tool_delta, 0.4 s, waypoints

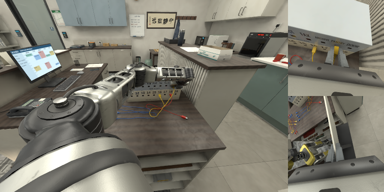R 522 169 -117, -30 81 50, 94 34 0, 4. L 218 349 631, -6 71 70, 100 0 9, 14. Base. Head 55 35. Camera 499, 0 57 82, 100 0 0

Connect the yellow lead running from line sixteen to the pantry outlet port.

R502499499501500500496 L508499509500501500486 B500500500
